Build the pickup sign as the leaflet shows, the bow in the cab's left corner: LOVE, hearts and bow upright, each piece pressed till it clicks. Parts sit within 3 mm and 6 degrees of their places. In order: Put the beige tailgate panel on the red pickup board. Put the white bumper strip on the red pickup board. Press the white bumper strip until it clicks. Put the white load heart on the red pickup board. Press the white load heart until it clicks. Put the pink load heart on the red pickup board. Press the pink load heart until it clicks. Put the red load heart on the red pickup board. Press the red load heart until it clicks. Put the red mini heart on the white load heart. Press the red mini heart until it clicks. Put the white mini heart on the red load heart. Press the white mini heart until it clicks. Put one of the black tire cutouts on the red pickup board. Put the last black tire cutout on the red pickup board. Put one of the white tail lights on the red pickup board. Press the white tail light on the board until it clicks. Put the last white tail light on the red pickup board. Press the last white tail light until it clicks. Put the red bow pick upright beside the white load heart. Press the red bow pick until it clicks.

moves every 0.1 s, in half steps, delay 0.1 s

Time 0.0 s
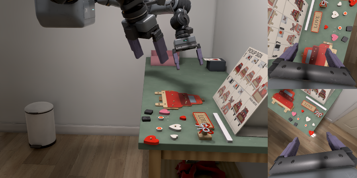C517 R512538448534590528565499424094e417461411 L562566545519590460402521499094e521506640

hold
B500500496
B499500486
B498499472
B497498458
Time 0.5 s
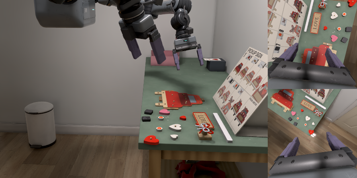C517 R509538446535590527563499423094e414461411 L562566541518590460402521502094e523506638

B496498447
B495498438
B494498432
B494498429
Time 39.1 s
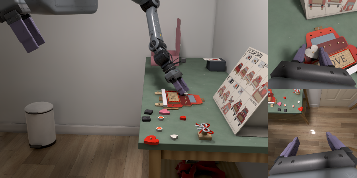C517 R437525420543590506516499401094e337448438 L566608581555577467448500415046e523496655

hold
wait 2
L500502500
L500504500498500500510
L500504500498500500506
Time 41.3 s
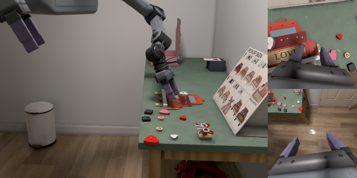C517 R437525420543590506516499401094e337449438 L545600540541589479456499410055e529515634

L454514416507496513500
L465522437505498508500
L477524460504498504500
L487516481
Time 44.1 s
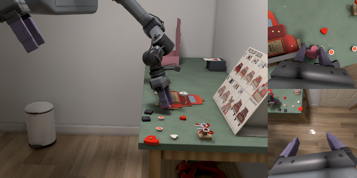C517 R437525419543590506516499401094e337449438 L538603524533593483454500411044e527529613

L553492546500534500500
L551498546500534500500
L551498546498534500500
L550500548498534502500
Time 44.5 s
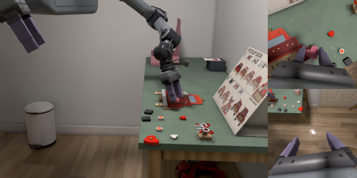C517 R437525420543590506516499401094e337449438 L549600534528593476434500425044e531517626

L552506550500534500500
L552514548500532500500
L541522539500522500500
L528526526500512500500
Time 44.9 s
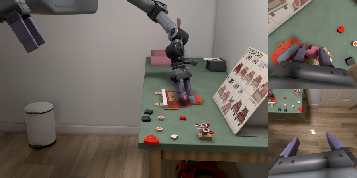C517 R437525420543590506516499401094e337449438 L560602545521593469417500444044e532509636

L513522513500506500500
L504512504
hold
L500502500
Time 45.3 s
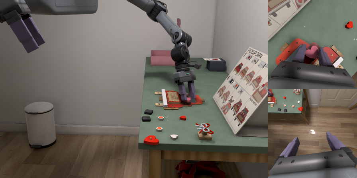C517 R437525420543590506516499401094e337449438 L564606548519593467414500449044e532508636

hold
hold
L500504500
L500506498
L500508498
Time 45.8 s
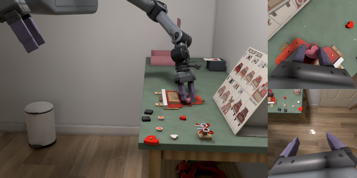C517 R437525420543590506516499401094e337449438 L564606548519593468414500449044e532509636

L500508500
L500506500
L500504500
hold
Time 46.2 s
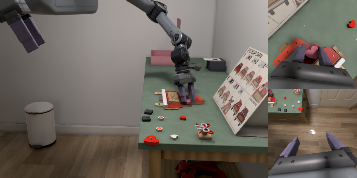C517 R437525420543590506516499401094e337449438 L564608548519593468414500449044e532510636

hold
hold
L500502500500502500500
L500504500500502500510
L500502500500500500506
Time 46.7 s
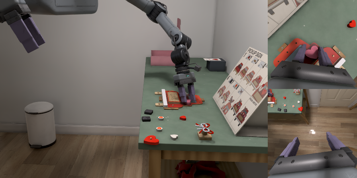C517 R437525420543590506516499401094e337449438 L565609548519593467414500450044e531510636

hold
hold
hold
hold
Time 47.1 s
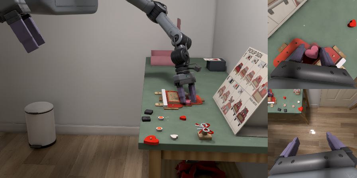C517 R437525420543590506516499401094e337449438 L564609548519593467414500450054e531510636

L500498500
L500488500
L500478500
L500482500
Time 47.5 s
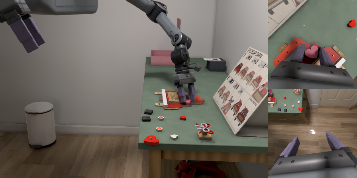C517 R437525420543590506516499401094e337449438 L564608548519593467414500450050e532509636

hold
hold
L500502500500500500474
hold
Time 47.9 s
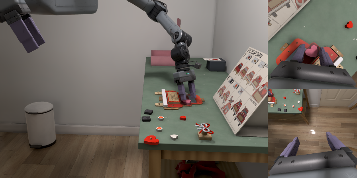C517 R437525420543590506516499401094e337449438 L564606548519593467414500450050e532508637

hold
hold
hold
hold
